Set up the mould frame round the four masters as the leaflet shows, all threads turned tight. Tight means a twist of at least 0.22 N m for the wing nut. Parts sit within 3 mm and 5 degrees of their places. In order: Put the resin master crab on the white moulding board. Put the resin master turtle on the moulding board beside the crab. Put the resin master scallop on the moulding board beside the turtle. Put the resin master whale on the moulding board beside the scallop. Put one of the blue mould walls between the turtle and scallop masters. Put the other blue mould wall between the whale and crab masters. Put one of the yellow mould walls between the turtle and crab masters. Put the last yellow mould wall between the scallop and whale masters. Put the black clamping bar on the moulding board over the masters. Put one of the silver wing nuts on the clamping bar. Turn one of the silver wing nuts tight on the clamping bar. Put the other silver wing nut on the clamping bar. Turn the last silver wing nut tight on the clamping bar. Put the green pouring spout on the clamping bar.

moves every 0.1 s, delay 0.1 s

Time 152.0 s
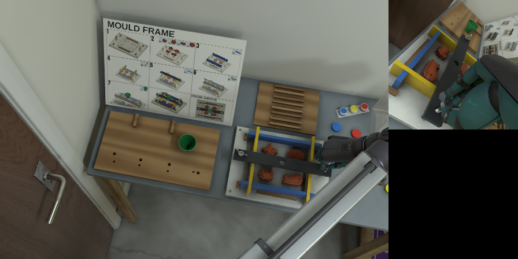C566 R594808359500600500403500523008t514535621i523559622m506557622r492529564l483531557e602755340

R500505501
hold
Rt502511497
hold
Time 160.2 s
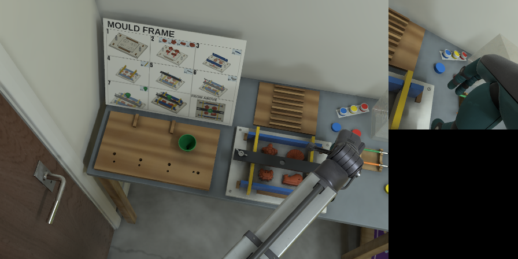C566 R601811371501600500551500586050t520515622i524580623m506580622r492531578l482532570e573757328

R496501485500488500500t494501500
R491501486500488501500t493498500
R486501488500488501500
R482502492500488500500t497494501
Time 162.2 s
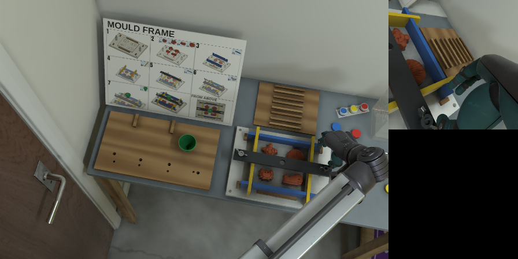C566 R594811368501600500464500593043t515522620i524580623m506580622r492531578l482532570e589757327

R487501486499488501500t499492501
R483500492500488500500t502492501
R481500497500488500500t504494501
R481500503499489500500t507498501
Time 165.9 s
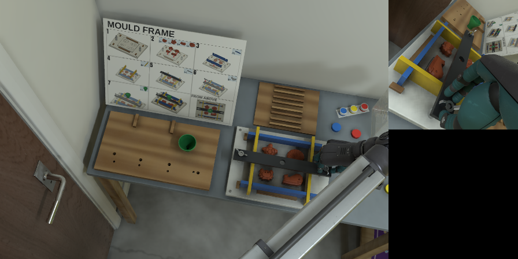C566 R593812359500600500404500527020t515530622i524564623m506564622r492531578l482532570e602758338

R498500502500553500500t501509497i499495499m500495499r500499497l501500498
R498500502501557500500t499500500i500499500m500501500r499500500l500500501
R499500502501556500500t500504499i500497499m500498499r500500499l501500500
R499500502501556500500t501506499i500498500m499497499r500499496l501499497
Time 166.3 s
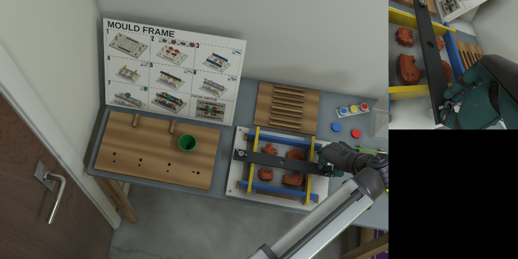C566 R592812359500600499448501585014t515533621i523560622m507563623r491531577l482532569e591758323

R499500502500556499500l502499496
R500500502500555499500t502508498i500498500m499496499
R500500503500554499500t502505499i500499500r500499496l502500496
R500501503500552499500t502502499i500501500m500497499r500499496
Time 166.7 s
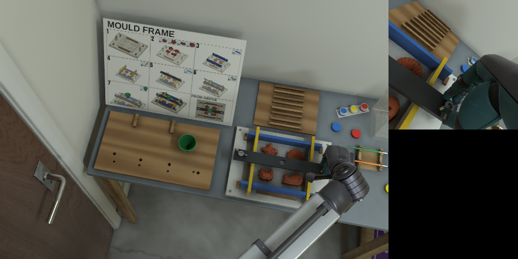C566 R593812360499600499530501596012t514534621i523558622m506564623r492530574l483531566e570757316

R501501502500552498500t503501500i500502501m500498499r500499496l501500497
R501501502500551498500t504501500i500503501r500500497l500501500
R502501501499553499500t505501500r500501499l500500502
R502501501499555499500t505503500i500502500r500501502l500501504
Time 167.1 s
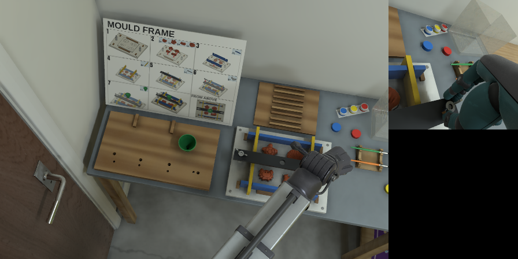C566 R593812361499600500588501548016t510532622i523560622m507566623r492529570l483531562e555757325

R503501500499557499500t507503500r500501503
R502501498498557500500t509503500m498495499l500501504
R501501497498543500500r499500502
R500501497498521499500t512502501l500500503
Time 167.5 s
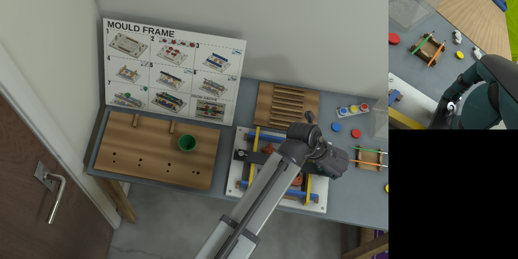C566 R594811361499600501595501468018t503531621i523561623m510568624r492530574l483532566e553757345

Rr500500501
hold
R498500497499502501500
R498500497499487501500l500501501
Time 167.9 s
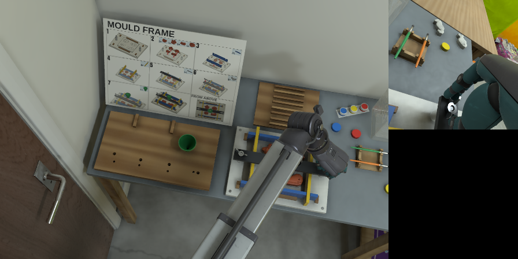C566 R594811361501600501588499453019t500530621i523561623m510567624r492531576l482531568e554758350

R498500497499464501500
R497493498499460500500r499500500
R498482498500473500500
R499481499500486500500l501500501
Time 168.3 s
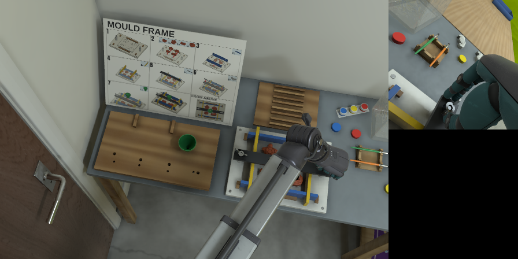C566 R594811361500600500600500492019t510530622i523561623m508566624r492531576l482532568e551757339

R500490500
Rt501500500i501501500r500501502l500500502
hold
hold
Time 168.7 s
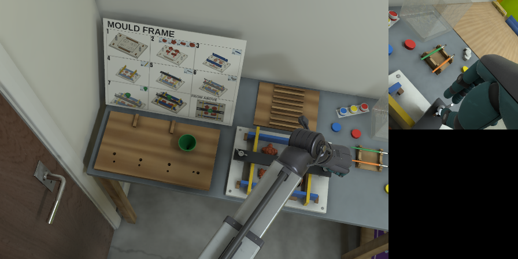C566 R593805360500600500600500505014t515533622i524562623m506562623r491531578l481532570e551753336

hold
R493497502500497500500t500498500i500502500m500502500
R483494504500493500500t500495500i500506500m500505500
R469493507500487500500t500492500i500510500m500509500
R457493510500482500500t500490500i500511500m500510500
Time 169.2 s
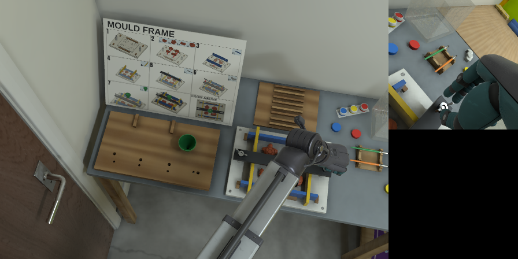C566 R590804361500600500600500510019t515531622i524564623m506564623r491532579l481532570e548751335

R450496512500478500500t500489500i500511500m500511500
R446499513500476500500t500488500i500510500m500511500
R444500513500476501500t500488500i500510500m500511500
R445500512500476501500t500488500i500511500m500511500
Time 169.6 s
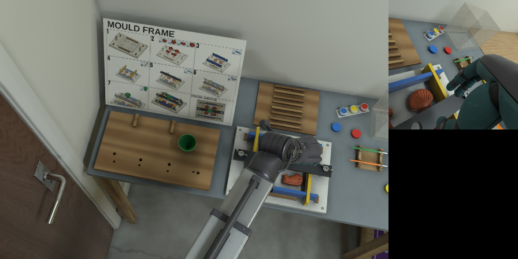C566 R569802366501600499591499541044t515518622i524578623m507578623r491532579l481532570e532750330

R444500513501476501500t500490500i500509500m500510500
R444500513501476501500i500506499
R444501513500476501500
R444501513500476501500
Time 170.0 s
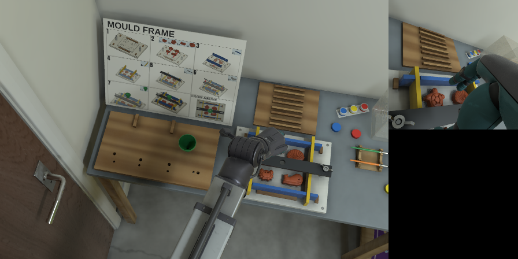C566 R544802371501600500571499570069t515506622i524589623m507590623r491532579l481532570e516750326

R445501513500476502500
R445500513500476502500
R445501513500476501500
R446503512500476501500
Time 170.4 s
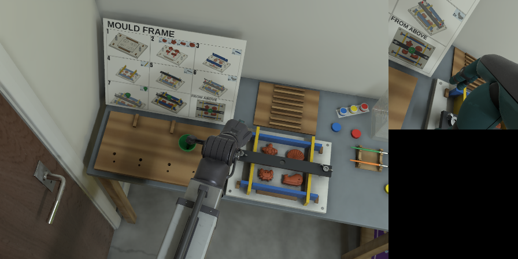C566 R519802376501600500541500591071t515505622i524590623m507591623r491532579l481532570e503749326

R449509512500478501500
R456514511500481501500
R468514508500486502500
R480513505500491502500
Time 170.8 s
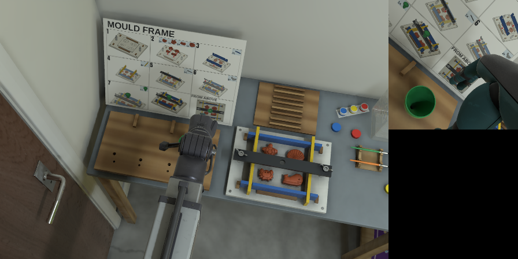C566 R497806381502600499510500599071t515505622i524590623m507591623r491532579l481532570e493752329

R492508503
R498502501501498501500
hold
hold
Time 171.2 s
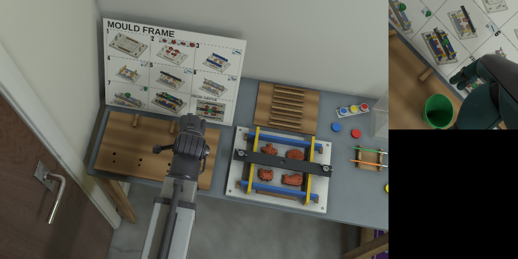C566 R492809382500600500501500600071t515505622i524590623m507591623r491532579l481532570e491755330

hold
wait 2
R502501501
hold
hold
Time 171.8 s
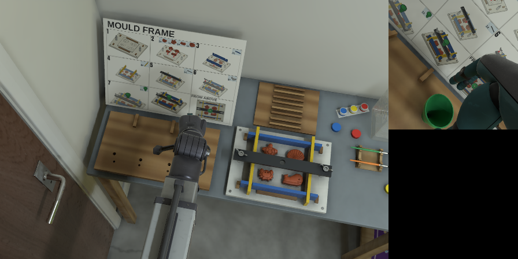C566 R492809382500600500501500600071t515505622i524590623m507591623r491532579l481532570e491755330

hold
R501504500499501500500t500504500i500497500m500496500
R501509500t500506500i500496500m500495500
R500514500i500494500m500495500
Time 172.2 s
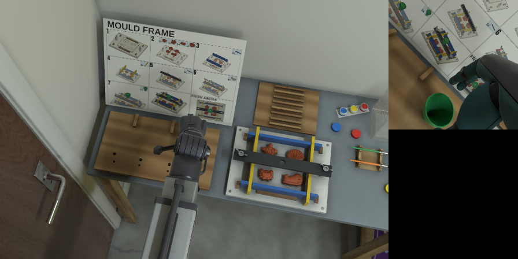C566 R492810382500600500502500600068t515506622i524589623m506589623r491532579l481532570e491756330

R500516500i500494500m500495500
R501513500i500493500m500495500
R501510500t500501500i500493500m500495500
Rt500502500i500494500m500495500
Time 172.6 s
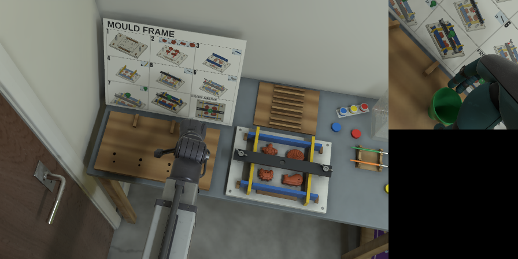C566 R492816381500600499502501600056t515511622i524581623m506583623r491532579l481532570e491760330

Rt500503500i500494500m500495500
Rt500504500i500495500m500495500
Rt500500499i499500500m500495500
Rm500495500
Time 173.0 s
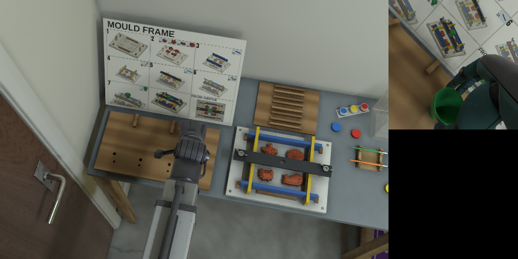C566 R492817381500600500502500600049t515512622i524576623m506577623r491532579l481532570e491761330

Rt501505499i499498500m500499500r500500499
Rt501513499i500494500m500496499r500499496l501500498
Rt501520497i500491499m500493498l502499496
Rt501519497i499490499m500490497r500499496
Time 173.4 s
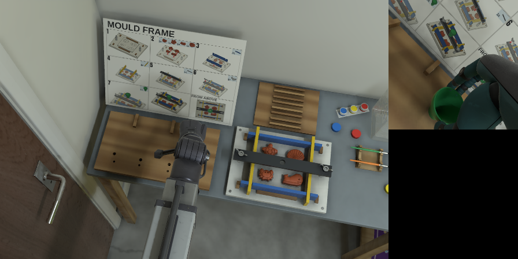C566 R492817381500600500502500600048t515514622i524576623m506576623r491531577l482532569e491761330

R501498501t501520496i499488498m499489497r500499496l502500496
R501495501r500499496l502500496
R501487500r500499496l501500496
R502480499i499489499r500499496l501499496
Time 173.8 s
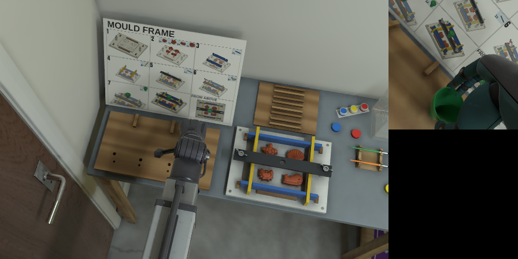C566 R492815381500600500502500600046t515514622i524576623m506575623r491530573l483531564e491760330

R509474498r500499496l501499496
R518469497r500499496
R528468494r500499496l500500498
R535469492r500500496
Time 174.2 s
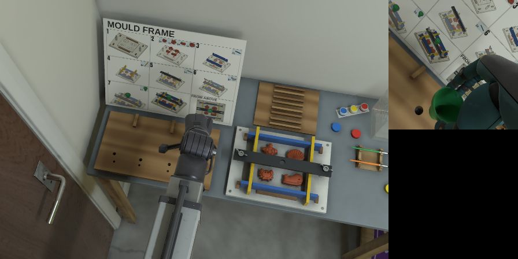C566 R497803380500600500502500600046t515514622i524576623m506575623r492529569l484530559e494751329

R541474491r500500496l500501499
R545481491
R549489490
R550496489m501490497r500500497l501500500
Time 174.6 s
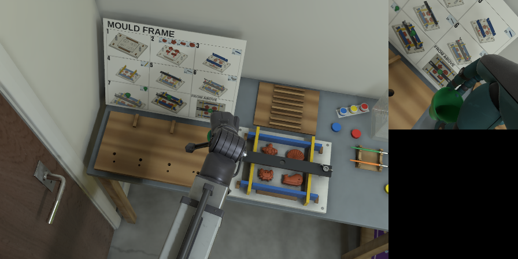C566 R516792376500600500502500600046t515514622i524576623m506575623r492529566l483531557e508742326

R551499489
R551500489
R552501488
R551501489500500499500
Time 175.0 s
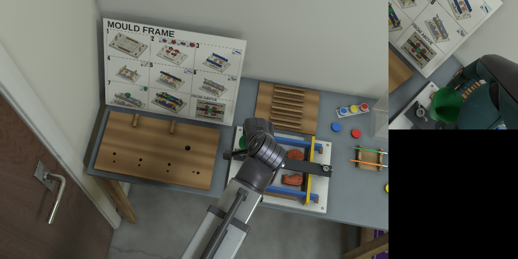C566 R538792371500600500502500600046t515514622i524576623m507575623r492528565l483531556e527741322

R548503489
R544507490
R534512493
R521516496
